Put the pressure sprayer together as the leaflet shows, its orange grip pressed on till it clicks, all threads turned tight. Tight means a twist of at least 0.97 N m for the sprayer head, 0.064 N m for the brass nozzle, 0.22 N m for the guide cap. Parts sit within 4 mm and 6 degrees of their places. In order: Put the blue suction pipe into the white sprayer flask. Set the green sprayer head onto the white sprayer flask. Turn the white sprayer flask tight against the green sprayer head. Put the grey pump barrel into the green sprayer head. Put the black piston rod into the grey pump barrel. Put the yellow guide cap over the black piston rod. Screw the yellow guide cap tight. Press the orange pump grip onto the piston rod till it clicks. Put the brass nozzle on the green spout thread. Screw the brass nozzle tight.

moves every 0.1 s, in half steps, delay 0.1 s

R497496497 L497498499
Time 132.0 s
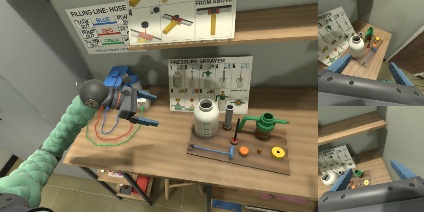C547 R617592326529561574594495468110e597495176 L477626357579561505506500400110e337672350

B498503500
B494512500
B489523500
B484534500
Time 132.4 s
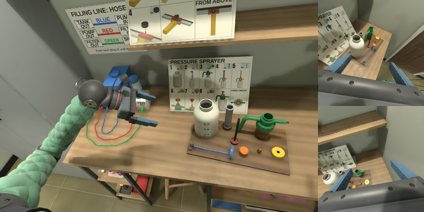C547 R615593326528561574595496468110e594494175 L474626356579561505506500400110e334672349

L484496498 B480543501
B476551501
B473556501
B471560501
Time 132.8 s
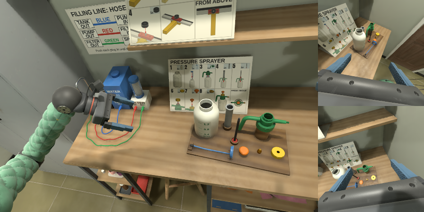C547 R592591324528561574595495468110e575494173 L451626354579561505506500400110e314672347

R504500499 B472559501
B473557500
B475551501
B478546501
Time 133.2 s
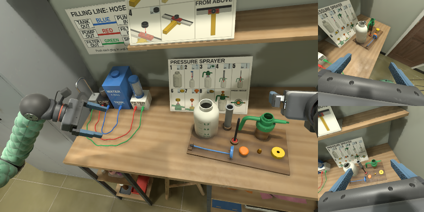C547 R566591321528561574595495468110e549494171 L425626351579561505506500400110e289672345

B484535501
B488525500
B494513500
hold
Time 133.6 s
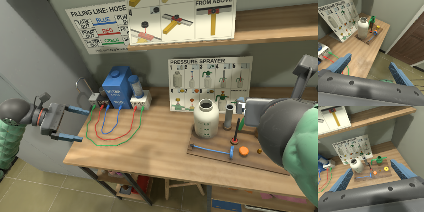C547 R550591320528561574595494468110e533495170 L409626350579561505506500400110e272672342

hold
hold
hold
hold
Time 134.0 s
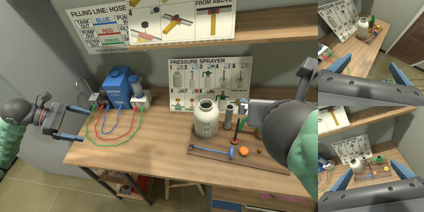C547 R552592321528561574595495468110e531495170 L411626350579561505506500400110e270672342

hold
hold
hold
hold
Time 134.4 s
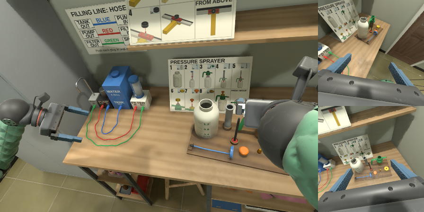C547 R550591320528561574595495468110e531494169 L410626350579561505506500400110e270672342

hold
R497494497 L497496497
R494486496e507492512 L495488498e502492499
R495474498e509480512 L495476498e502480499
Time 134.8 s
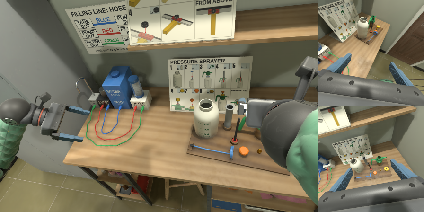C547 R551592320528561574595495468110e531494169 L410625350579561505506500400110e270672342

R497462499e511468513 L497464499e502468499
R497454499e506458515 L497454499e503458503
R497444499e493444516 L497444499e507452508
R497444497e493444516 L497446499e507454508
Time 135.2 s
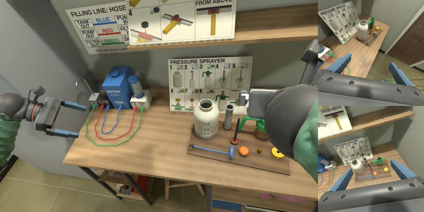C547 R551584320528561574595495468110e531488170 L410617350579561505506500400110e271666343

R497448497e501452515 L497450499e505456502
R495454498e511460513 L497456497e502460499
R497454499e511460513 L497456497e502458499
R497454499e509458513 L497454499e502458499
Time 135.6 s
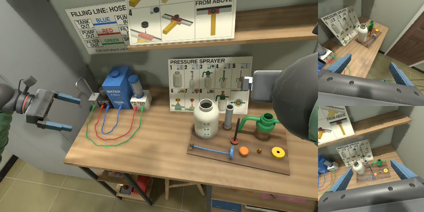C547 R551573320528561574595495468110e529477170 L410608350579561505506500400110e271656344

R497454497e508456514 L497454499e502458499
R497454497e509458513 L497456499e502458499
R497452497e509458513 L497454499e502458499
R496452500e509458513 L495454498e502456499
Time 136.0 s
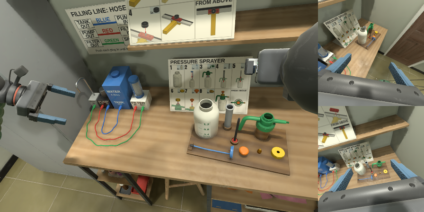C547 R551564320528561574595495468110e529468170 L410598350579561505506500400110e271647344

R496452500e508456514 L495452498e503456501
R497456497e509460513 L497456499e503460501
R497456497e511462513 L497458499e502460499
R497462497e521470511 L497464499e500464494
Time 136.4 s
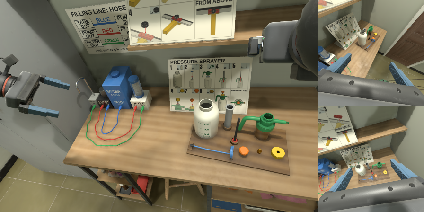C547 R551555320528561574595495468110e529459170 L410589350579561505506500400110e271638344

R497474497e526482511 L497476497e496474491
L497488497
hold
R496496500
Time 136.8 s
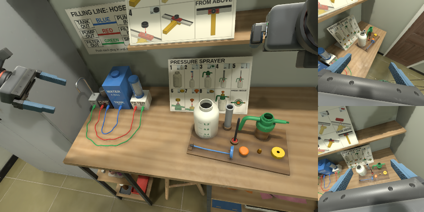C547 R551552320528561574595495468110e532454169 L410586350579561505506500400110e270632342

hold
L496498500
hold
Re517514506
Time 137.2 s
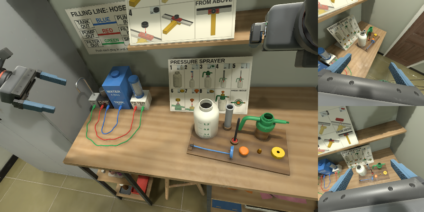C547 R551552320528561574595495468110e531454169 L410586350579561505506500400110e270632342

Re529528497
Re535534495
R501500497501502502464e542542497 L502500499502500499500
R506518504505508509500 L513510512510502494500
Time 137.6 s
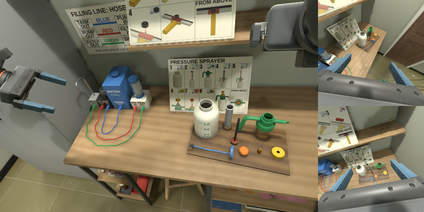C547 R551551320528561574595495468110e535459167 L410585350579561505506500400110e270632342

R512536508508516516500e587602499 L526520524520502490500
R515554511511522524500e603636501 L540532532530502484500
R513566517513526529500 L553542537540504480500
R510576520514530531500 L560552539547508478500
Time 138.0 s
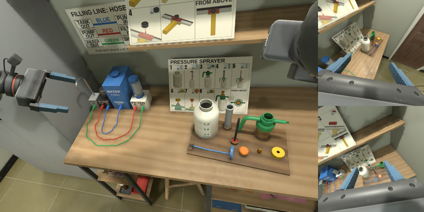C547 R554561323529560574590510457074e550478164 L417591355584553513505516401110e272637338

R502586521513536534500 L559558526551510476500
R491596521512540536500e587680544 L556564511551512476500
R485602517506542538500e576686548 L552568491548516473500
R489604511501542540500e560682544 L549574471542520469500
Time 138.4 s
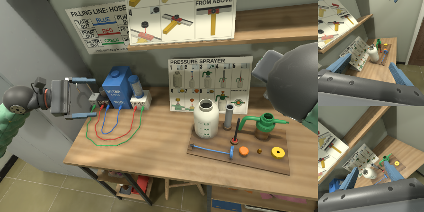C547 R555580327532562572570535438074e568510169 L430604360592533521502549413110e273649326

R496608501492540541500 L538580455531520464500
R502608495486536542500 L522580446516518464500
R499606496484528542500 L503576452500512466500e448472492
R490602508482520543500e507684534 L485568467486506469500
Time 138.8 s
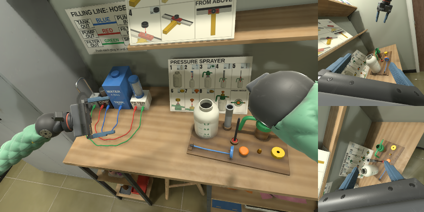C547 R555603328530576558536547420074e577541176 L438621351599506512505563423110e268653314

R486588518483512541500e498670544 L471554485478502472500
R487580522485510540500 L460548501470498473500e443390586
R495584521486512542500 L452542514466494472500e457402577
R503596520484514549500 L457532517464492473500e480446542
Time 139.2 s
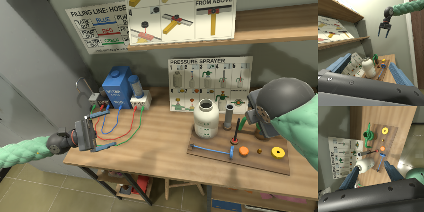C547 R553623332510588546514545412074e577572183 L432633349598488513517547413110e255638322

R508606521487516556500 L471524526462488474500e500498500
R509612524490518562500 L481524539458480473500e514544463
R510610526493520559500 L493528550457474478500e528574440
R506606528497518553500 L506530555457470482500e545588433
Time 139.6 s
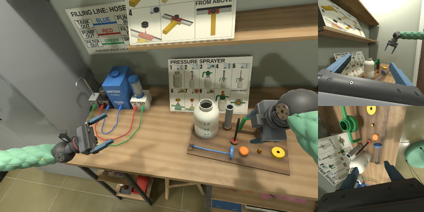C547 R555646337477590538486536408074e573592189 L426639356592475529534516407110e252634323

R504606522498514544500 L516534554462468491500e556582446
R504606511499508526500 L528540545468468501500e564570465
R504608500500504511500 L535548536473470513500e566552488
R504610494 L531556525480474525500e555526515
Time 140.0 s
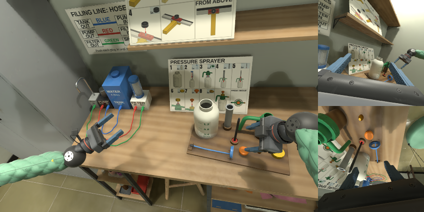C547 R556669341458581539470528409074e566611194 L431647367582482554554492416110e261650312

R502610493 L522562517485478534500
R494588502 L515556511490482534500
R488560509 L510542505494488530500
R490528506 L504522500496494519500
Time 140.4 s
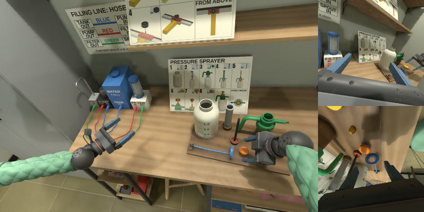C547 R556690341457581540469528409074e561621196 L436660371574506567567497426110e269652317

hold
R497494499
hold
R497496499
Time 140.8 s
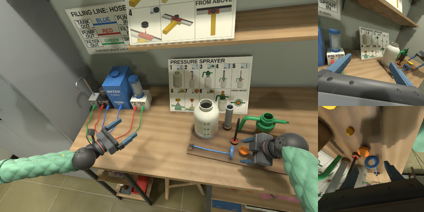C547 R556693342457581540469528409074e559624197 L437662371573510568568500427110e271651321

hold
hold
hold
hold
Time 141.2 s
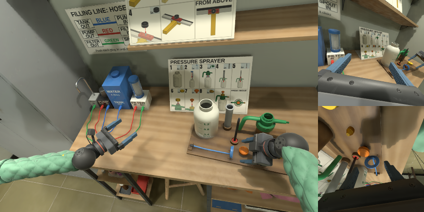C547 R556693342457581540469528409074e559624197 L437662371573510568568500427110e271651321

hold
R497494497 L495496498
R494492496 L494496496
L495496498
hold
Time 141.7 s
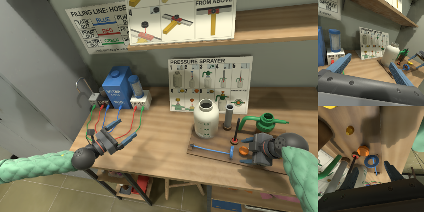C547 R555692342458581540469528409074e559623197 L436661370573510568568500427110e271651321

hold
hold
R488514507498502501500
R478532515496504501500
R470544522
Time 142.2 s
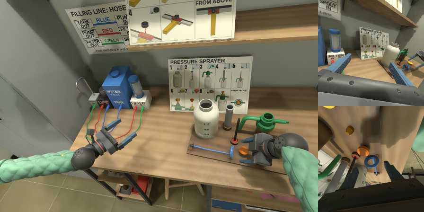C547 R555693342458581539469528409074e559624197 L436661371573510568568500427110e271650321

R474542523
R477538518498500501500
R483524511
R491512504 L497496497
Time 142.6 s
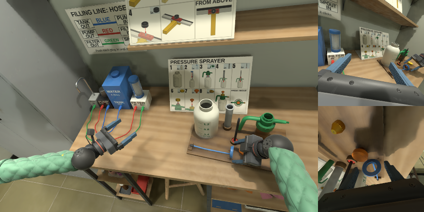C547 R550703347457582538467526409074e555631203 L436661371573510568568500427110e271651321

R496502500
R497496499
R497494499499500498476
hold
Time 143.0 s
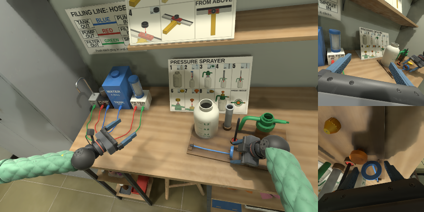C547 R549705347457582538467525409074e554632204 L436661370573510568568500427110e271650321

R497496499
hold
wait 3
R497496499502500499490
hold
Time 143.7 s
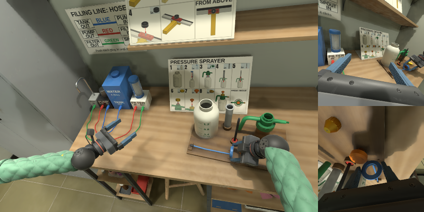C547 R548705347458582538468525409058e554632204 L436661370573510568568500427110e271650321

R497496499500500500500
hold
hold
hold
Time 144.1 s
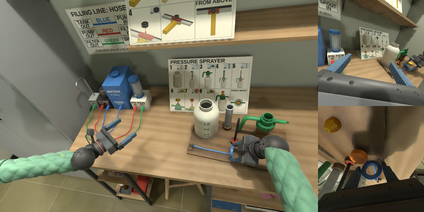C547 R548705347458582538468526409058e554632204 L436661370573510568568500427110e271650321

R497474499
R497448499
R499420498499500498500
R500402500499500496500
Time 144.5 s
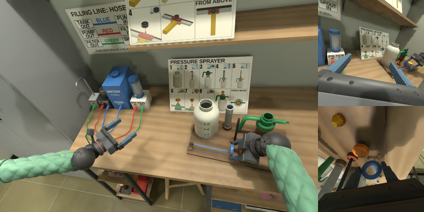C547 R548698347458582538468526409058e555630203 L436661371573510568568500427110e271650321

R505382502496500489500
R508370505494500479500
R511368506491500471500
R514364508489500470500
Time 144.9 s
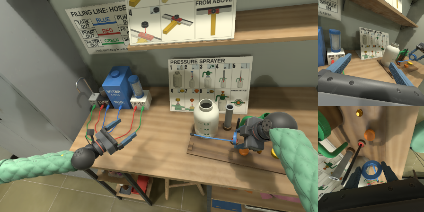C547 R550674348468588536470526408058e563619202 L436661370573510568568500427110e271650321

R514362509488500468500
R515362511488500468500
R511368517487500466500
R506366528486500463500e509482591
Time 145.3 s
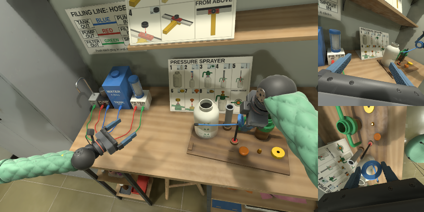C547 R554646351489595528476525406058e570607209 L436661371573510568568500427110e271651321

R497384542484500459500e494506614
R491394555485500456500
R484408570483500455500
R478416583482500453500
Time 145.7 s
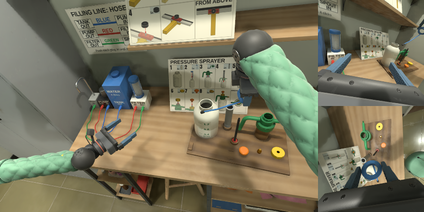C547 R554623360518597518482521404058e570604228 L436661371573510568568500427110e271651321

R473434581484500459500e477468646
R475450568487500466500e488446614
R483470541491500478500e499444569
R493484516e501462536
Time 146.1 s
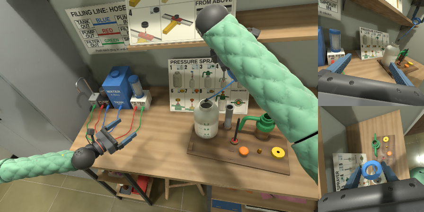C547 R550611376543590507487514402058e567596255 L436661371573510568568500427110e271651321

Re501480515
Re502484510
hold
R496496501
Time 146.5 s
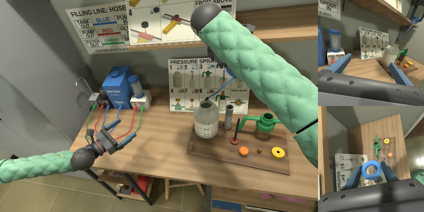C547 R549610377545589507487514402058e568590258 L436661370573510568568500427110e271651321

hold
hold
R493500498499498498500
R478512504498498490500e496486523
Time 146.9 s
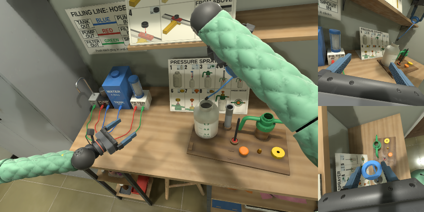C547 R549610378545589507488514402058e569589259 L436661371573510568568500427110e271651321

R461528511495498481500e489484543
R443542520491498471500e477482569
R433554526489496466500e468486583
R433562526489496466500e467476586
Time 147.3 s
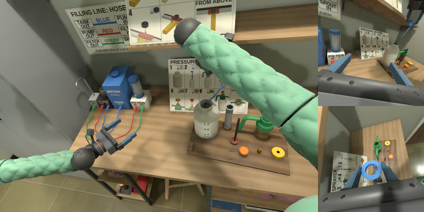C547 R541618381559581504491511401058e567586265 L436661370573510568568500427110e271651321

R443566520489498470500e465476582
R452568514490500474500e466464579
R459572509491500476500e463460581
R469574508491500478500e458464580
